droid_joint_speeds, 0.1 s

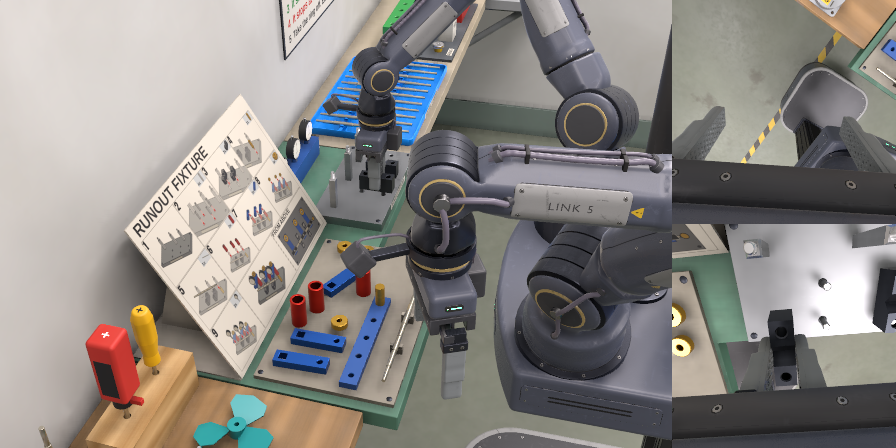R joints 18 34 23 108 -44 49 35, 439 -222 885, 0 1 -100, -3 -100 -1, 20. L joints -23 -31 -33 110 -36 93 16, 210 414 1111, 0 0 -100, 42 -91 0, 110. Torso joints 517. Base. Camera 102 1078 1775, 25 -76 -59, -96 -28 -4

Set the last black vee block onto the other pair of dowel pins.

[0.23, 0.02, -0.04, -0.23, 0.07, 0.06, -0.40, 1.00, 0.00, 0.00, 0.00, 0.00, 0.00, 0.00, 0.00, 0.00, 0.000, 0.000, 0.000, 0.00]
